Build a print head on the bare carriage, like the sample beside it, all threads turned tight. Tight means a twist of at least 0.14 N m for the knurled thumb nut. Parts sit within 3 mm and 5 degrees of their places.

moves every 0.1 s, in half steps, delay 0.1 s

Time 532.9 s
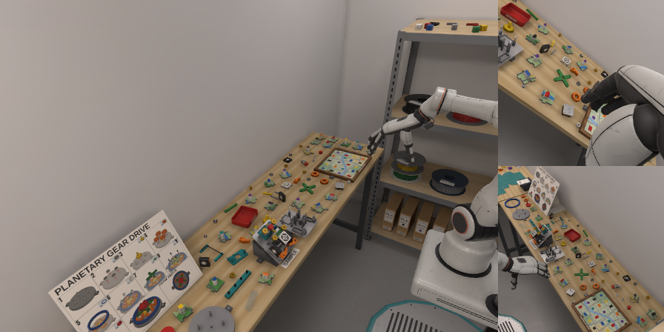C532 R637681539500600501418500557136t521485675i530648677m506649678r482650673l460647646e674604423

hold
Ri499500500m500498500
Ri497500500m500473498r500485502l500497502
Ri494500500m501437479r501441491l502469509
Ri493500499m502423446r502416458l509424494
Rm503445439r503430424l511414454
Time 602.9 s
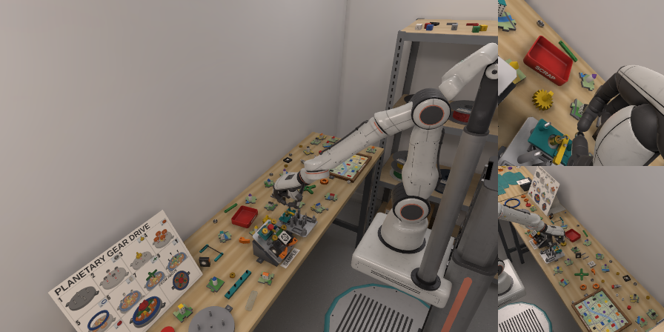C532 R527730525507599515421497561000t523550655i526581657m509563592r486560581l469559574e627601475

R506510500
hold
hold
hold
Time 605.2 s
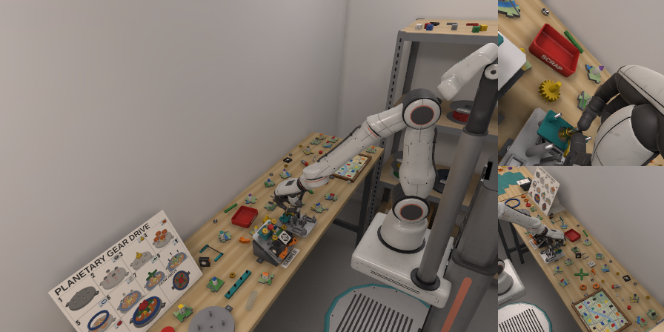C532 R527735525509598515421498562000t527552655i526582657m509563592r486560581l469559574e623601476

R508504507
R507506509
R508508507
R509510505
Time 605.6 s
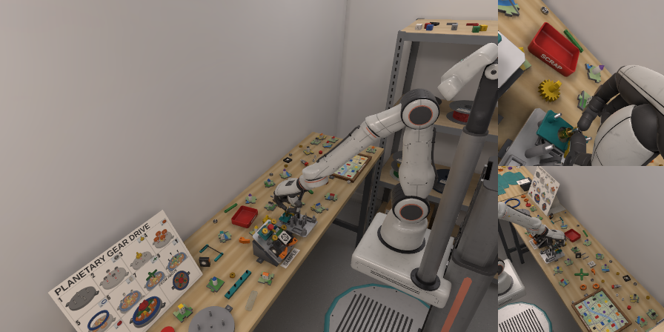C532 R526736526509598515421498562000t527553654i526582657m509563592r486560581l469559574e621602477

hold
R502498501500500500500
hold
R504498501
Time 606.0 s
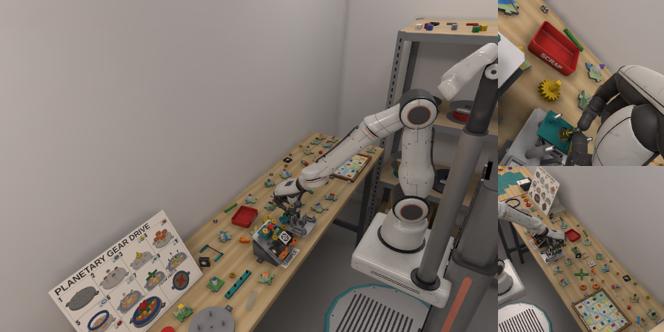C532 R526736526510598515422499562000t525552654i526582657m509563592r486560581l469559574e621602477

hold
hold
hold
R506496502
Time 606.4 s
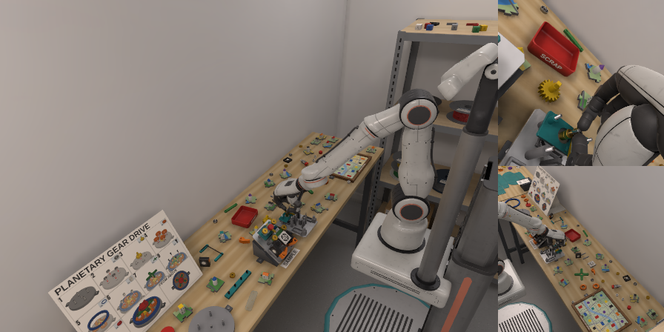C532 R526736526510598515422498562000t525552654i526582657m509563592r486560581l469559574e621602477

R506490502
R506484502
R506482500
R504486500
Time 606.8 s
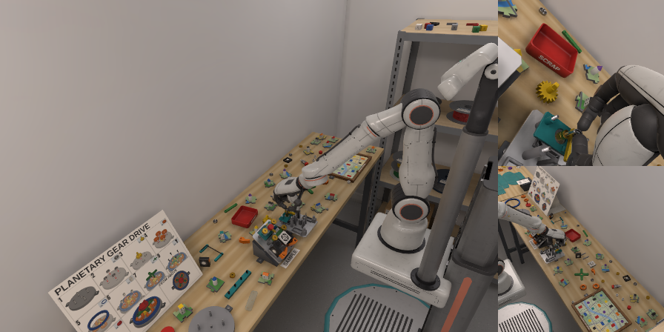C532 R527733526509598515422498562000t524552655i526581657m509563592r486560581l469559574e623601476

R502490501t500502499
R500492500r500500501l501500501
Rm500500501
hold
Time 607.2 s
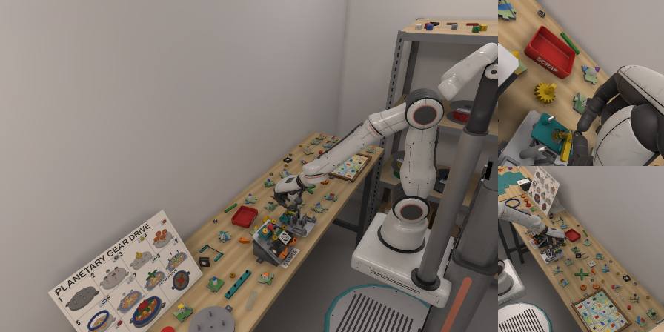C532 R527732526509598515421498562000t523551655i526580657m509563592r486560582l469559574e625601476

hold
R505512504
R507522505
R506518502t501504499m500500499
Rr499500499
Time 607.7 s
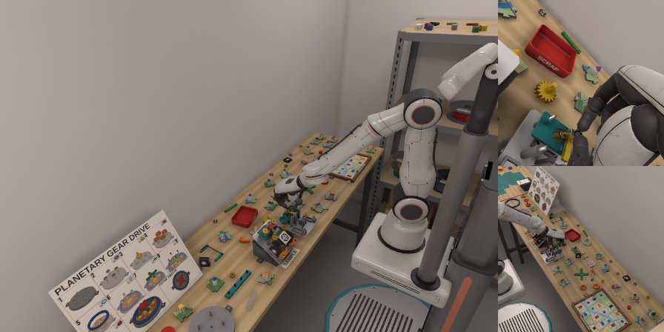C532 R526734526509598515421498562000t523552654i526582657m509563593r486560582l470559574e622601477

hold
Rt500500499i501494496
R508500501
R504498501
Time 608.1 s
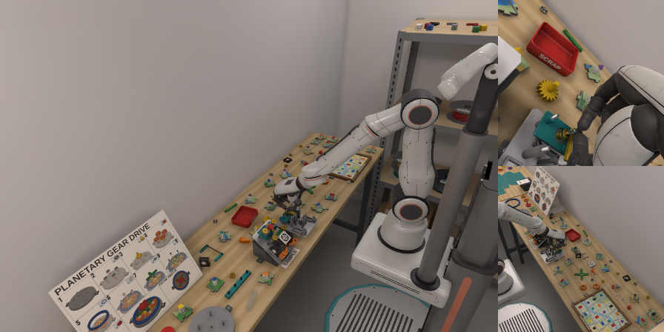C532 R526735526510598514421499562000t524554654i526583657m509563592r485560582l469559574e622602477

R500496500500498500500
R500490500
R502484501
R502476501
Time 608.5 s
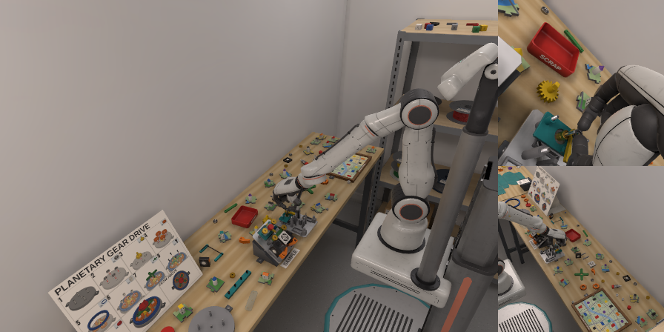C532 R526734526510598514421499561000t524551655i526580656m509563592r485560582l469559574e623601476

R502472501t501503499i500498499m500500501r500500501
R502474501m500500502l501499501
R502478501m500500503r500500502l501499502
R500488500
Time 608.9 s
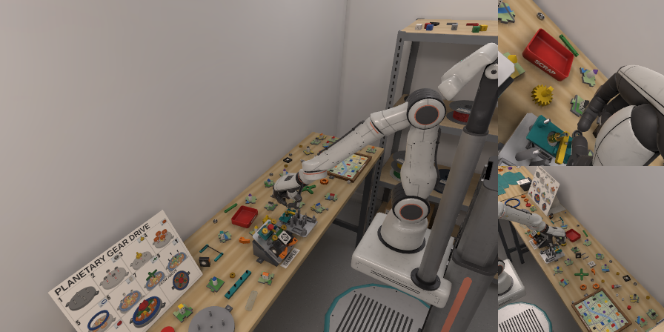C532 R526729526510598515421499561000t524551655i526580656m509563593r486560583l469558575e627601475

hold
hold
hold
R485494522
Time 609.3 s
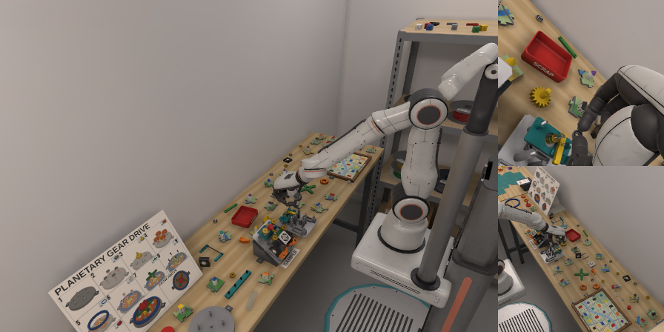C532 R526728526510598515421499561000t524551655i526581656m509563594r486560584l470558576e627601475

R462492545
R435506559
R416528560i500497499
R408548553501500503500t500504498m500500499r500500499l500500499
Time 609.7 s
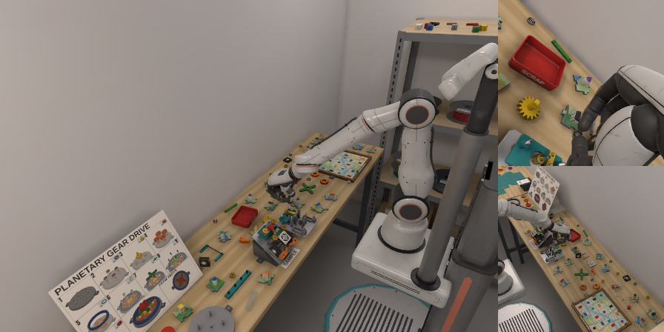C532 R515729536510598514421500561000t524551655i526581656m509563594r486560584l470558576e611603482

R414560542m500500498r500500498l500501498
R425562534r500501498
R441556527m500500498r500501498
R467546515
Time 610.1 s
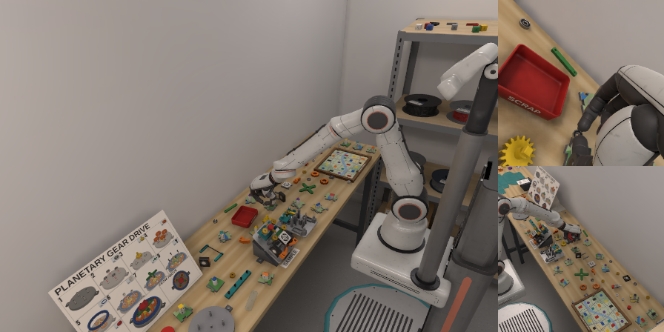C532 R497742545511598514421500561000t524551655i526581656m509563593r486560582l469558575e591612490

R489534507
R497516501
hold
hold
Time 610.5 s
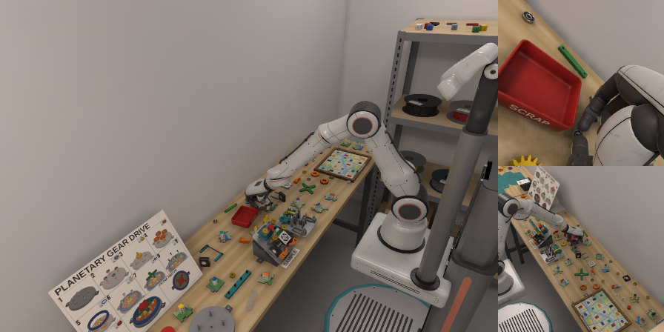C532 R494749546510598514421499561000t524551655i526581656m509563592r486560582l469559574e587615492

hold
hold
R504500501
R504504501
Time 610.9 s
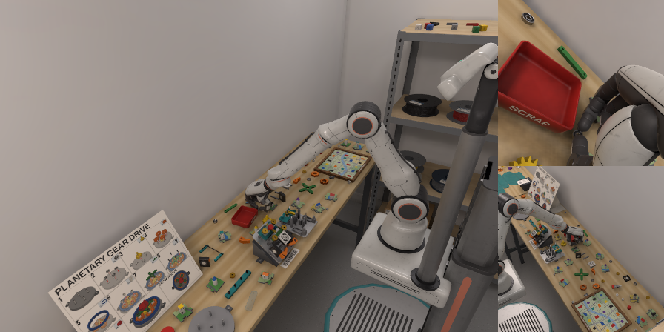C532 R494749546509598515421498561000t524551655i526581656m509563592r486560582l469559574e587615492

R503506499
R503506499
R503506499
R503498499
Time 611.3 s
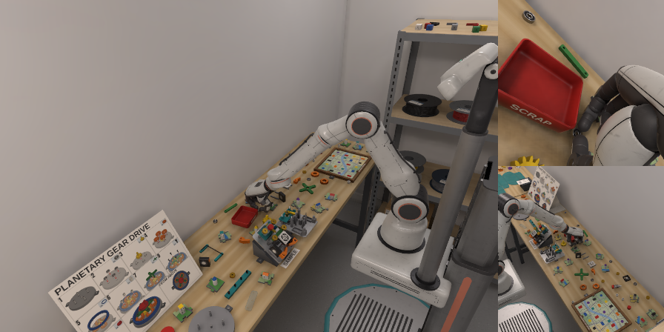C532 R494750546509599515421498561000t524552654i526580656m509563592r486560582l469559574e586615492

R503496499
hold
hold
Rt501502500m500501500
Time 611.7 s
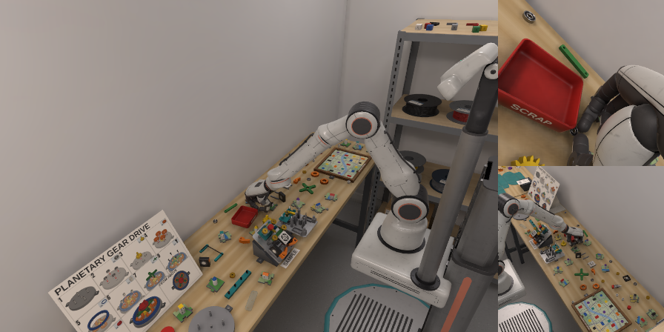C532 R494750546509599515421498561000t524554653i526578655m509563591r486560582l469559574e587615492

Ri500499500
hold
Rt500497500i500502500m500500503r500499502l501499502
Rt500492501i499508501m500497506r500500505l500500504
Rt499489501i498511501m500499511r500498506l500498505
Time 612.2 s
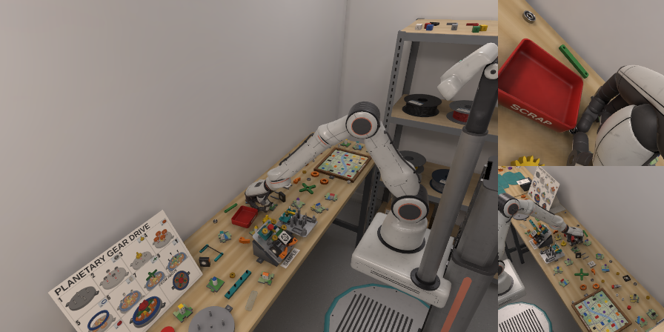C532 R494750546509598515421498561000t525552654i526581655m509562594r486559584l469558576e587615492

Rm500500506r500496506l500499504
Rm500500503r500497506l500499503
Rm499500503l501500502
Rl501500502
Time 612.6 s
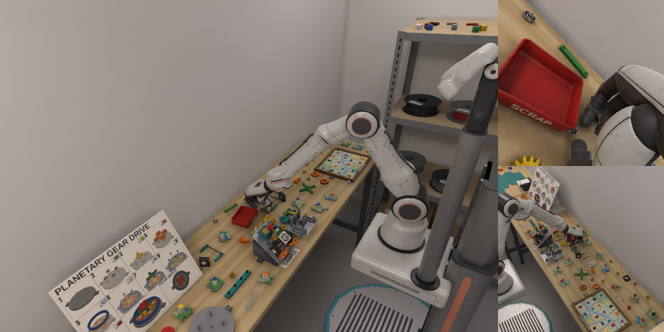C532 R494750546509598515421498561010t524544654i525589656m509561601r486556592l469557581e587615492

R502496501m500500503r500501502l501500502
R502490501m500500503l500500502
R502480501
R503472499l501499501
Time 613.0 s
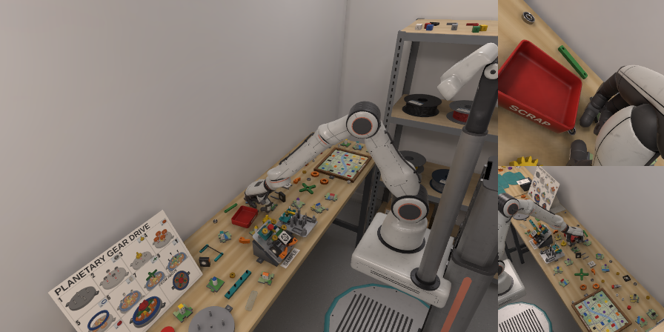C532 R494748546509598515421498561010t524544654i525590656m509561605r486557593l469557583e588614492

R503468499l501499501
R502468501
R502472501
hold
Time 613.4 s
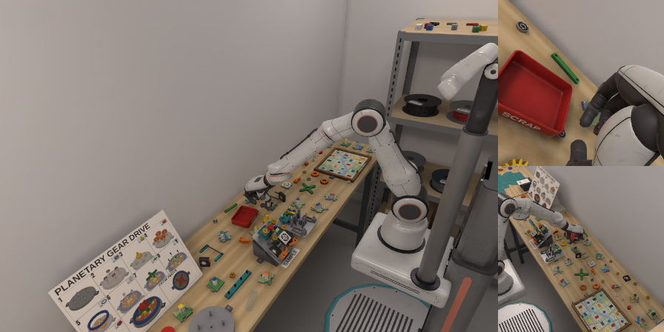C532 R494741546509598515421498561010t524544654i525590656m509561605r486557594l470556584e591612490

R503494499
hold
hold
R500500496492498504500
R497502490486494508500
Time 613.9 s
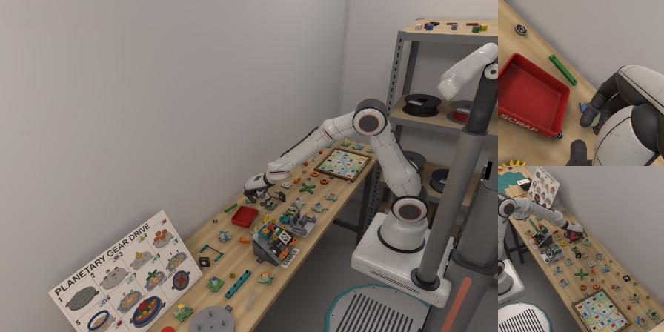C532 R494741546509599514421499561010t524544654i525590656m509561605r486557594l470556584e592612490

R495500490483494511500
R494500487483494511500
R493502489486496510500
R498508495491498507500
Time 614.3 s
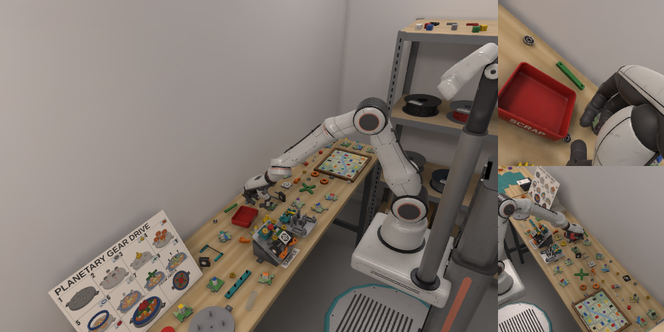C532 R491742543502600503418500557010t524544654i525590656m509561605r486557594l470556584e593612492

R501514498
R503522499
R503528499
R502526501
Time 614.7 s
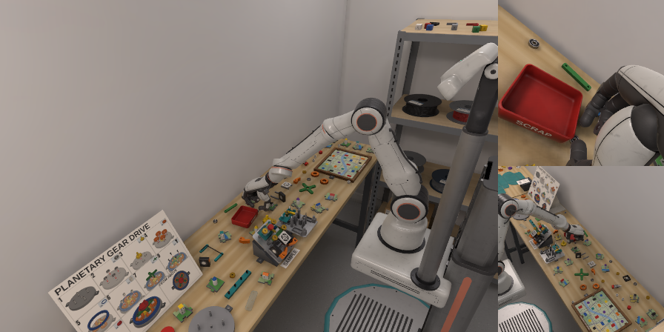C532 R491746542500600500418500557010t524544654i525590656m509561605r486557594l470556584e590613494

R504522501
R504510501
R503502499
hold
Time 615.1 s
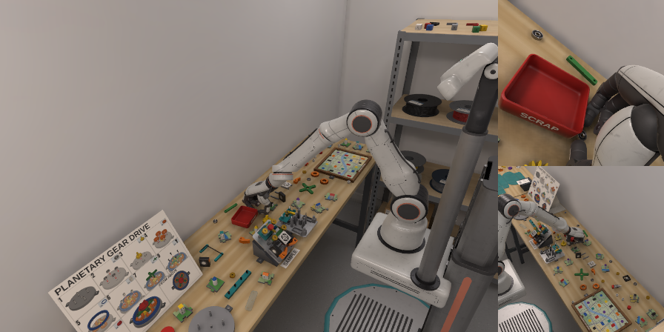C532 R491750542500600500418500557010t524544654i525590656m509561605r486557594l470556584e589615495

hold
R504498500t500503500i500497500
R505498498t501505500i501496500
R505500498
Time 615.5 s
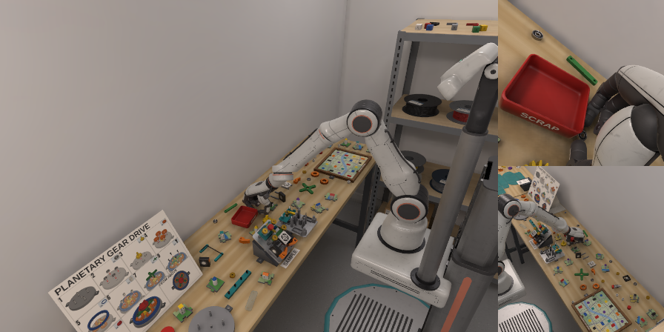C532 R491750542500600500418500557008t524546654i525588656m509561605r486557594l470556584e589614495

Rt500503500i500496500
Rt500502500i500496501
R502498501t500502500i500496501
R504492501t500503500i500496501
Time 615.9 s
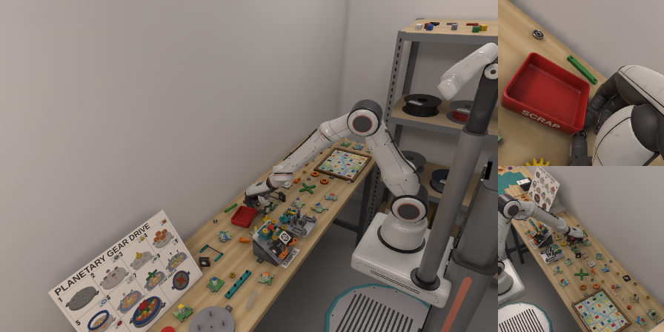C532 R491750542499600500418500557002t524550654i526584656m509561606r486557594l470556584e589614495

R504486501t500503500i500495500
R504474501t500503500i501495500
R504468501t500500499i500498498m500501499
R506468502t501503498i501496497m500500496r500500496l500500497
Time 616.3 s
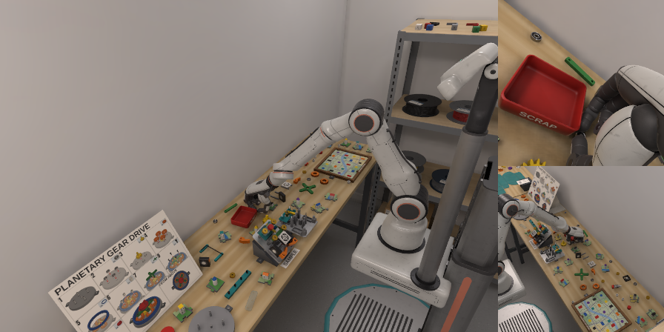C532 R492746542499600500418500557000t524551655i526581658m509561606r486557594l470556584e592613493

R504470501m500499495l501501496
R502480501t501505498i501496498m500500495r500500496
Rt500505498m500500495r500500496l501501496
Rm500500495r500500496
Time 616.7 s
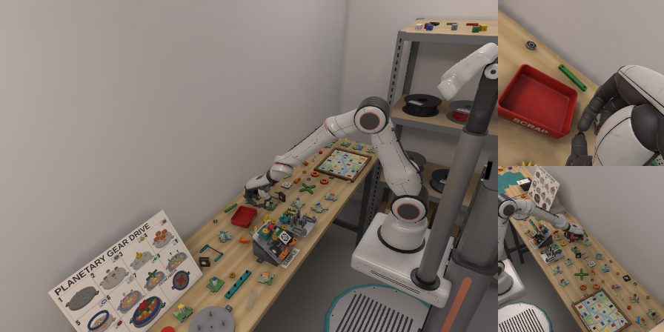C532 R492741543499600500418500557000t525550655i526581657m509561600r486557589l470557580e594611493

Rm500500496r500501496l500501497
R507496498m500500496r500501496l500501497
R523482496500504500500
R541464494500508500500m500501497r499501497l500501498
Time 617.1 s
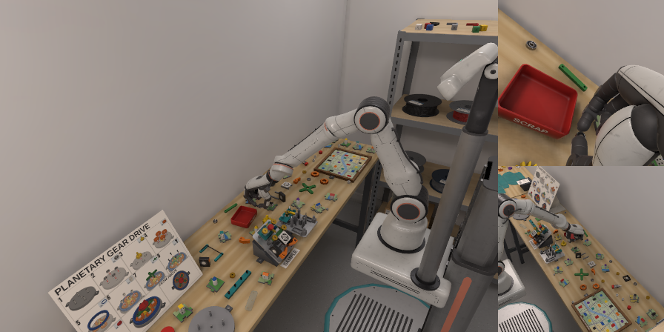C532 R493741543500600500418500557000t524550655i526581657m509561594r486558584l470558576e596610492

R565448486500514500500
R582446475500520500500m500502498r499502498
R591452463497526501500
R592466453498528499500
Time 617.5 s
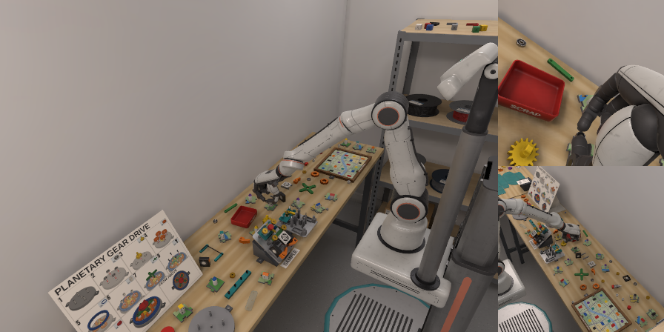C532 R508730539498600500426499567001t524550655i526581657m509563591r486559582l469559574e613603482

R584490448499522497500
R571510448499516497500
R550524459499510497500
R531530469
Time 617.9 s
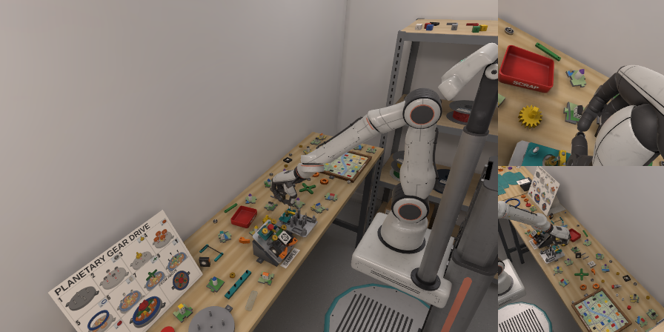C532 R524729528497600500437498578001t524550655i526581657m509564591r485560582l469559574e627601475

R515522484
hold
hold
R502500501
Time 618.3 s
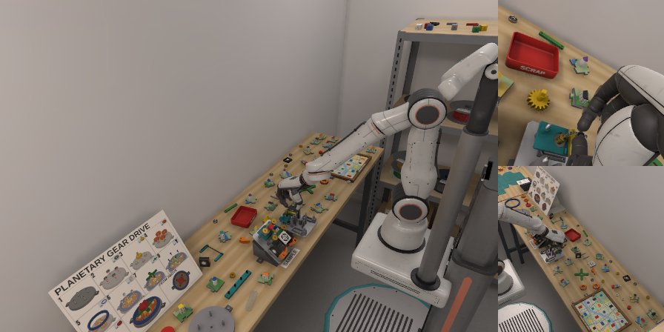C532 R527732525498600499438499578001t524550655i526581657m509564591r485560582l469559574e626601475

hold
R502506501
R500512500
R500512500
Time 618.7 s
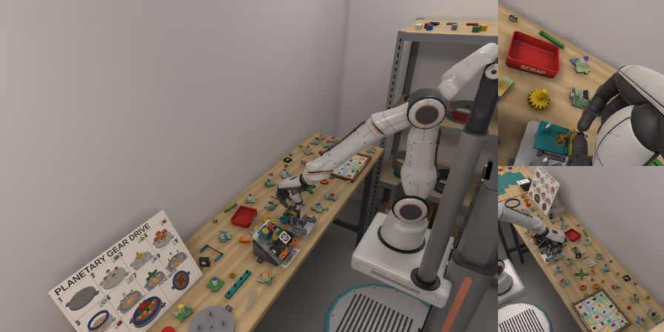C532 R527733525498600499438500578001t524550655i526581657m509564591r485560582l469559574e625601476

R502508501
R502504501
hold
hold
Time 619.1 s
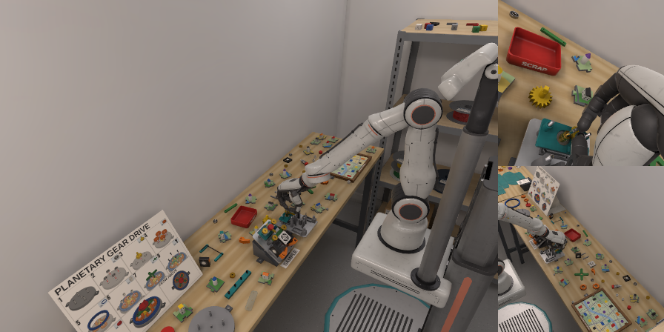C532 R527735525498600499438500578001t524550655i526581657m509564591r485560582l469559574e624601476

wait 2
R502500501
R502502501t501505497i500497499
hold
R502502501
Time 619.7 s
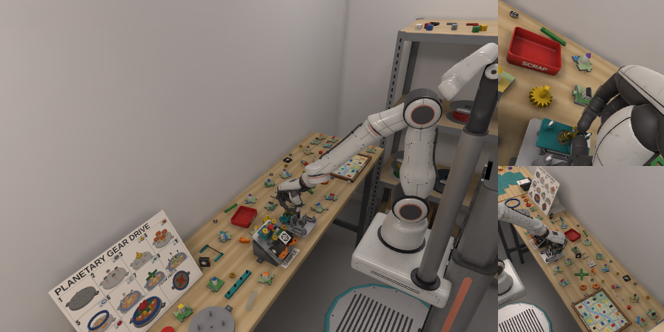C532 R527736525498600499438500578001t525551654i526582657m509564591r485560582l469559574e624601476

R502504501
hold
R502502501
hold
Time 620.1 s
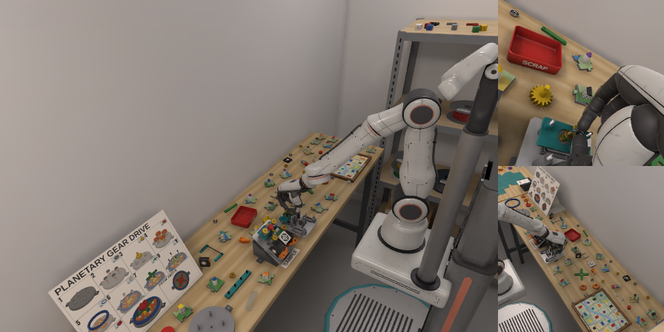C532 R527736525498600499438500578000t525551654i525582657m509564591r485560582l469559574e623601477

hold
R500500500
hold
R503500499
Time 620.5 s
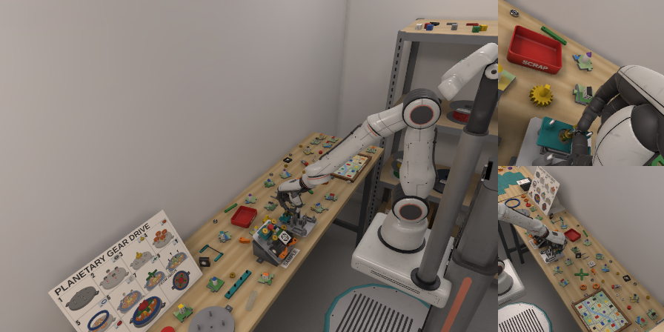C532 R527736525498600499438500578000t525551654i526581657m509564591r485560582l469559574e623601477

R503502499
hold
hold
R500502500
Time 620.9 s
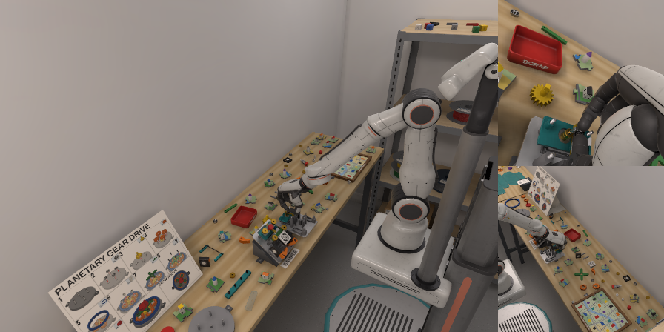C532 R527737525498600499438500578000t525552653i526582657m509564591r485560582l469559574e623601477

Rt501503500i501495498
R502498501
hold
hold
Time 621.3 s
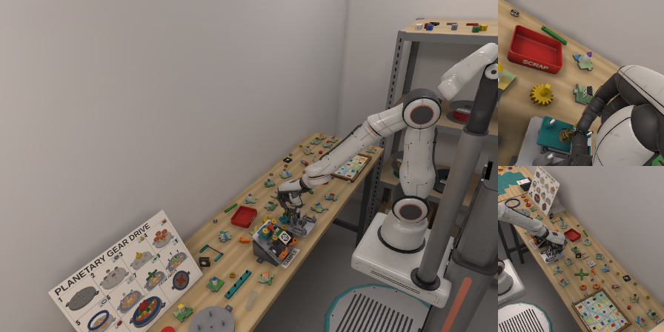C532 R527736525498600499438500578000t525551655i526581657m509564591r485560582l469559574e623601477

R500500500
hold
hold
Ri500497499
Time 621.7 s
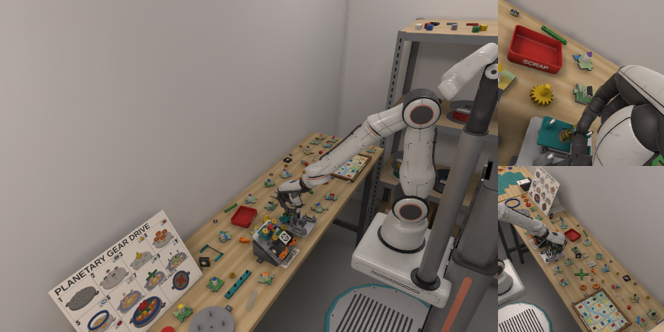C532 R527737525498600499438500578000t525551655i526581657m509564591r485560582l469559574e623601477

Rt500501500i500499500
Rt500499500i500501500
Rt500498500
Rt500497500i500502500
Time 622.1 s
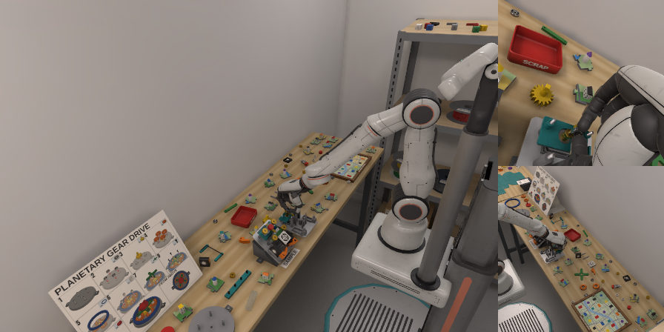C532 R527737525498600499438500578001t525550655i526581657m509564591r485560582l469559574e623601477

Rt500499500i500503500m500498504r500499503l500498503
R502498501t500501500m500499508l501497504
R502492501m500500509r500498508l500499503
R502486501m500500504l500500502
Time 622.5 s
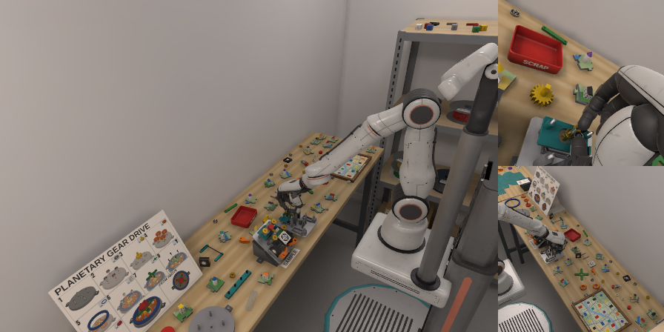C532 R527736525498600499438500578002t525550655i526584657m509562598r486558586l469556578e623601476

R502478501i500499499m500500503r500499506l500500502
R502474501m500500503l501500502
R502472501r500500503l501500502
R500476500m500500503l501500502
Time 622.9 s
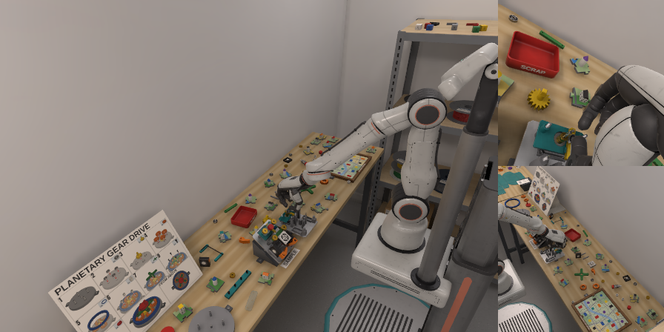C532 R527731525498600499438499578002t525550655i526584657m509562602r486557592l469557580e628601475

R500484500m500500503r500500502l500500502
Rl500500502
Rl500500502
hold
R498496499t499497500i499503500l501499501
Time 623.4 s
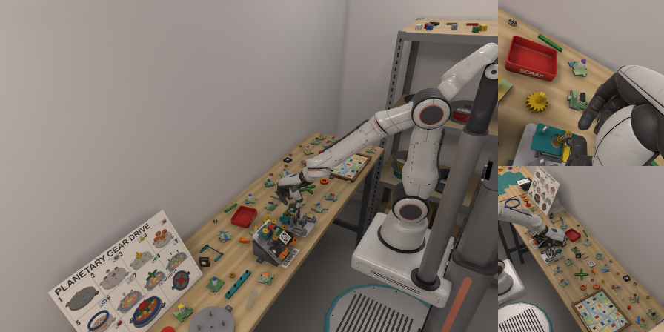C532 R527729525498600499438500578002t525550655i526584657m509562605r486557594l469557583e629601474

R484482496503494499500l501499501
R462468492503484497500t500497500
R429470484505468493500
R402480476508452490500
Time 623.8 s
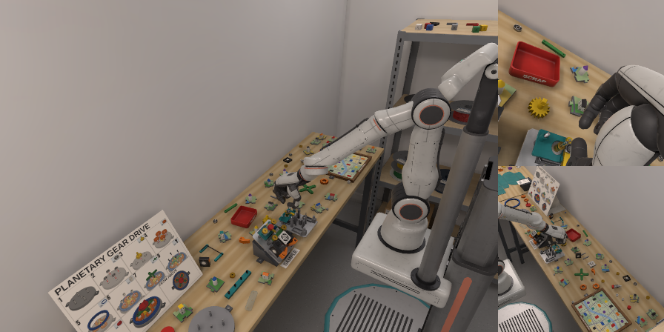C532 R521724523500600501431499572006t524547655i525586657m509562605r486557594l470556584e626601475

R390492474512444492500
R387498471513442494500
R396504470511446498500
R404506471511448500500
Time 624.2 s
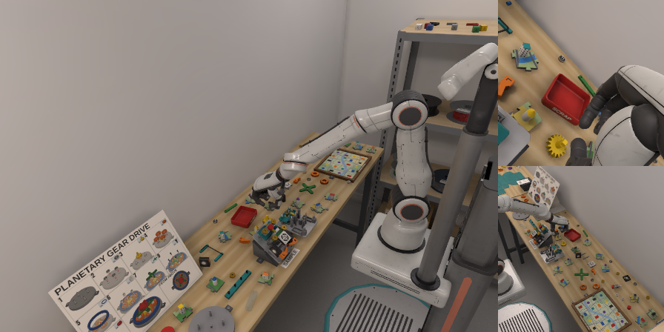C532 R497723518506599512408501538007t525547655i525586657m509562605r486557594l470556584e609604480

R410508473511452500500
R414508474510454502500
R418510474509456504500
R422510475509458505500
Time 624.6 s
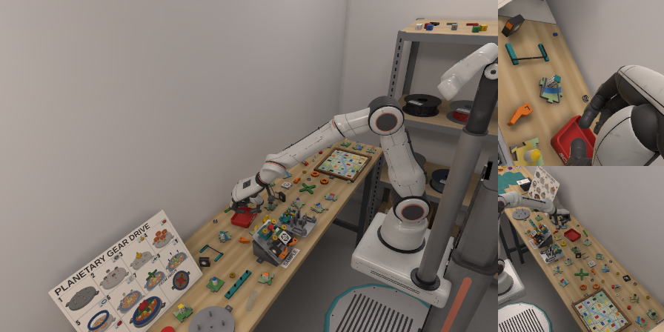C532 R477725512502598522400501503007t525547655i525587657m509562605r486557594l470556584e594609482

R422512475509460505500
R423512473509460505500
R419514470509458505500
R419514472508456507500
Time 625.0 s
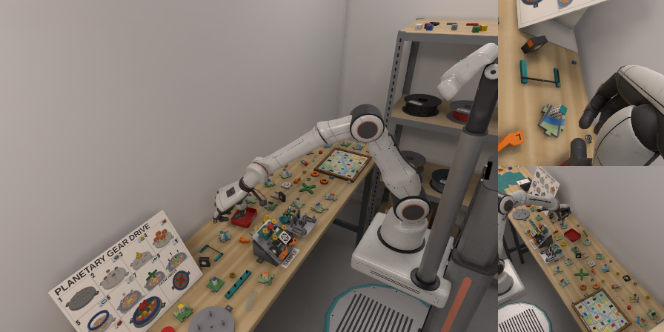C532 R459728507493595529404501472007t525547655i525587657m509562605r486557594l470556584e581617484

R412514471509452510500
R407514469509450510500
R401518467508450512500
R399520467507450511500
